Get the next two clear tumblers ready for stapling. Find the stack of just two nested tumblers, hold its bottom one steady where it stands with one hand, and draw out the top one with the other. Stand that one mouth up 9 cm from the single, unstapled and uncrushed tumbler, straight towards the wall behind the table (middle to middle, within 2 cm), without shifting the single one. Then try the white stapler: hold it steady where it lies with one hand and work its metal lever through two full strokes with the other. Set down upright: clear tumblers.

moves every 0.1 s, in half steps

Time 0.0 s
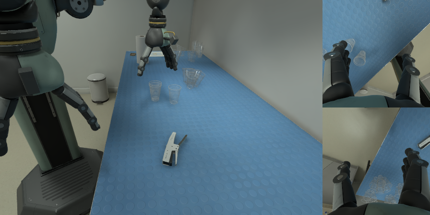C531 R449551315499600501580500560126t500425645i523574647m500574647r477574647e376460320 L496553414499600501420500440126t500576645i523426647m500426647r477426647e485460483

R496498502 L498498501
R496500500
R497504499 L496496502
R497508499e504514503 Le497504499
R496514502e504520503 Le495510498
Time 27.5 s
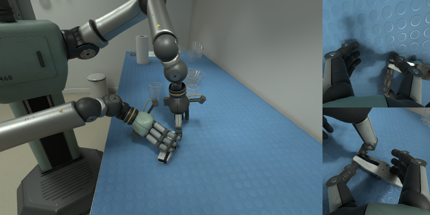C531 R510600368586551494512468406079t500448643i523543647m500544647r477546646e383576329 L521602389515598511484513402078t500548645i523453647m500453647r477453647e491495444

R507506492500496496500 L507502492e504510487
R499504494498494496500 L516502487
R497504495498496496500e497494490 L520502486
R496504497499498498500t500503501i500504500m500503500 L523498484t500501500
R496504497t500502501 L522498482
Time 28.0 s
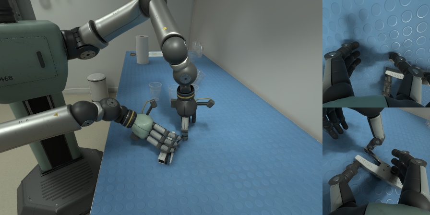C531 R510600369587549501518469407077t500450644i523545647m500545647r477547647e381576326 L528603386514598511478514403077t500547644i523453647m500453647r477453647e492497440

R496502496 L520498483
R496494497t500502501 L511490490t500502501
R495484498 L505480497
R486460503 L502460499
R474440506e501488493 L504442498
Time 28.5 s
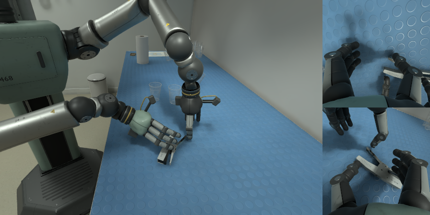C531 R508595368587549500517468407077t500452645i523547647m500547647r477547647e381575326 L531597383514598511477514404079t500549645i523453647m500453647r477453647e490495437

R467428510t500499500e503484492 L505428497
R466426508t500499500e503500505 L505424497
R471436508e505516518 L505434497
R479454506e506514517 L504452498
R488476504 L500476500
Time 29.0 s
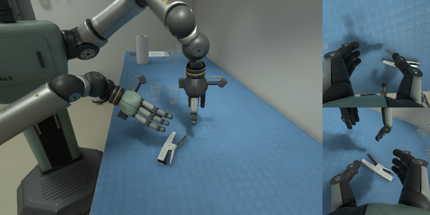C531 R501580370587549499517468407077t500452645i523547647m500547647r477547647e381576327 L532582383514598511477514404079t500549645i523453647m500453647r477453647e486488437

hold
hold
hold
hold
hold
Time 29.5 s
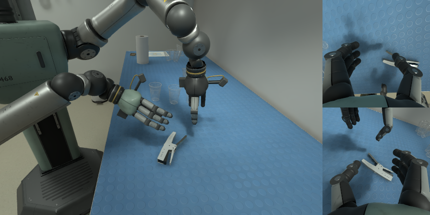C531 R501579370587549499517468407077t500452645i523547647m500547647r477547647e381576327 L532581383514598511477514404079t500549645i523453647m500453647r477453647e486488437

hold
hold
hold
hold
hold
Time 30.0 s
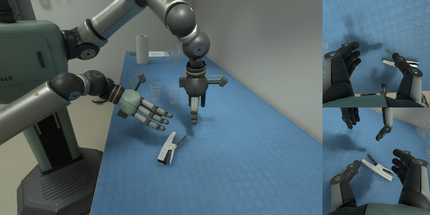C531 R501579370587549499517468407077t500452645i523547647m500547647r477547647e381576327 L532581383514598511477514404079t500549645i523453647m500453647r477453647e486488437

done
